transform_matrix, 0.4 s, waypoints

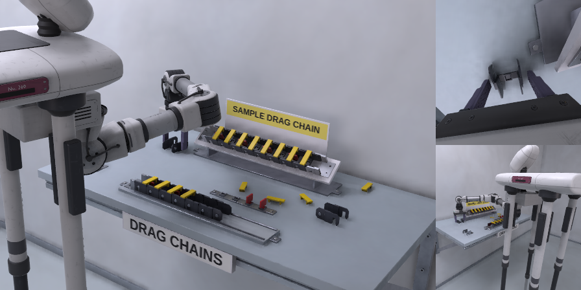R 753 267 874, 1 0 -100, 10 -100 0, 78. Base. Camera -524 -1319 1674, 63 68 -37, 74 -67 4
matrix: 0.995 0.098 0.005 0.753 0.098 -0.995 -0.001 0.267 0.005 0.002 -1.000 0.874; gripper: 0.078
base: 0.000 0.000 0.000

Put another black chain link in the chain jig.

matrix: 0.995 0.099 0.005 0.753 0.099 -0.995 0.000 0.267 0.005 0.000 -1.000 0.874; gripper: 0.045
